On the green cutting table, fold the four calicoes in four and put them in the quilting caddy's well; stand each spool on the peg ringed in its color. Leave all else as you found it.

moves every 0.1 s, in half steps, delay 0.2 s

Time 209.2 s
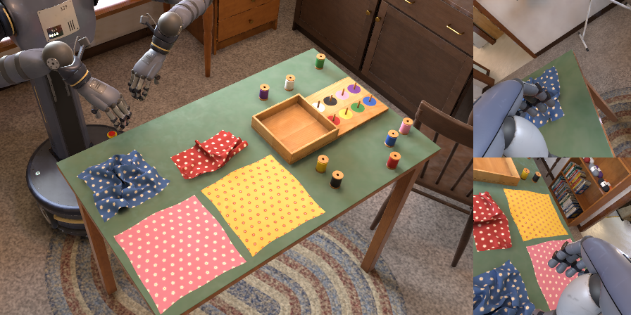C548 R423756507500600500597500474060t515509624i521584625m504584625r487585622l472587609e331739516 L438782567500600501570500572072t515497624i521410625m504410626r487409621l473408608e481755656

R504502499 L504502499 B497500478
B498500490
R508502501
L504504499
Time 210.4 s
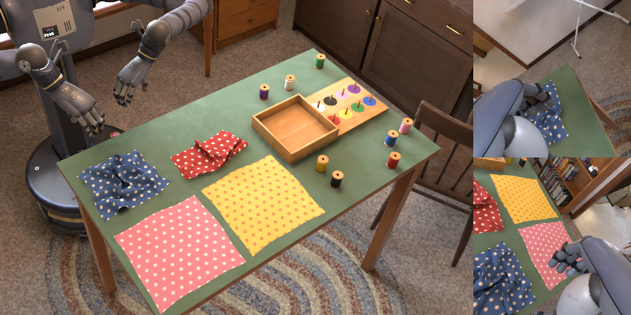C548 R410756502500600500594500465060t515509624i521584625m504584625r487585622l472587609e316739520 L430783561500600500576500565072t515497624i521410625m504410626r487409621l473408608e480755643

R526500528527504484500e484500499
R533496534534506482500e485500499
R537492540539508478500e484502499
R539486545546510476500e479504499
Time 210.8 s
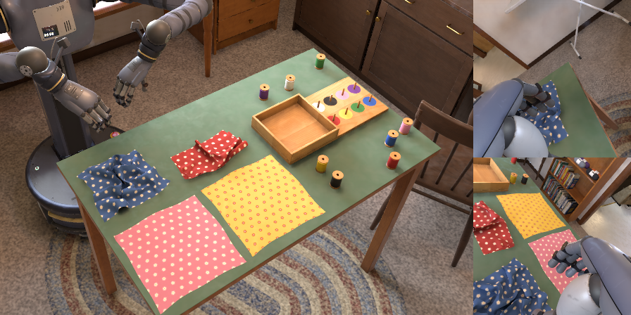C548 R415756509511598517593496462060t515509624i521584625m504584625r487585622l472587609e316740520 L430782561500600500576500565072t515497624i521410625m504410626r487409621l473408608e480755643

R539478545555512475500e482508498
R539468545564514473500e482506498
R539460541571516472500e480508497
R537452534577518472500e475510498
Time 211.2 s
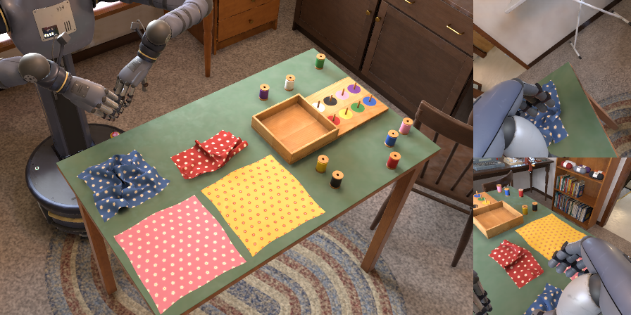C548 R423752519527585544589495455060t515509624i521584625m504584625r487585622l472587609e316742520 L430782561500600500576500565072t515497624i521410625m504410626r487409621l473408608e480756643

R533442522585520474500e480510497
R530436506594522477500e477510499
R525434488601524477500e480510497
R522438467608526480500e475510498
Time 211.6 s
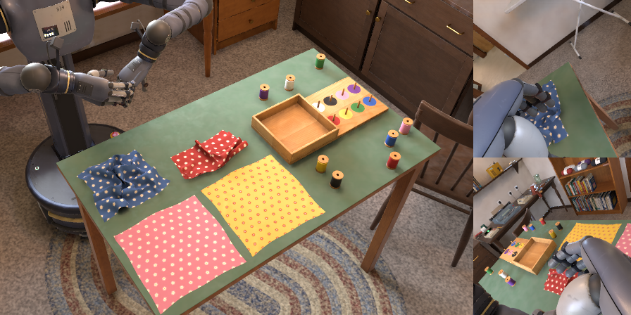C548 R431740528549543576582507444060t515509624i521584625m504584625r487585622l472587609e315746519 L430783561500600500576500565072t515497624i521410625m504410626r487409621l473408608e480755643

R517444444614526482500e477512499
R512458422620526484500e479514499
R506478403623526487500e477512499 Le503498510
R498502387627528488500e473510497
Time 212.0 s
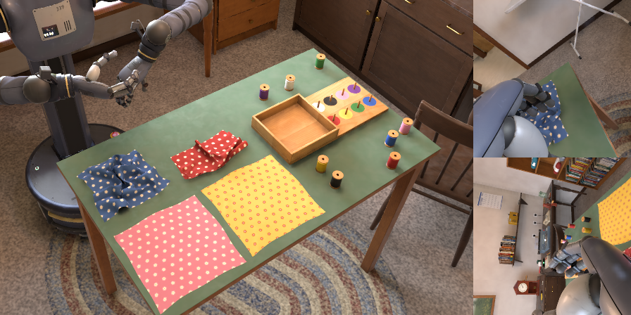C548 R436723523564473571575540448060t515509624i521584625m504584625r487585622l472587609e313750519 L430783561500600500576500565072t515497624i521410625m504410626r487409621l473408608e480755643

R493532377628528489500e473510499
R488562375630530490500
R481594382632532492500
R474620396631534494500
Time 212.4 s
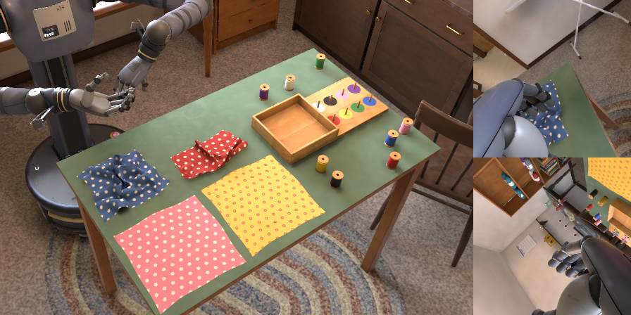C548 R435722494568427496573568491060t515509624i521584625m504584625r487585622l472587609e312754519 L430782561500600500576500565072t515497624i521410625m504410626r487409621l473408608e480756643

R469644413630536496500
R461658436630538496500e477508500
R458652456627542493500e478506501
R465612473617544485500e489500501
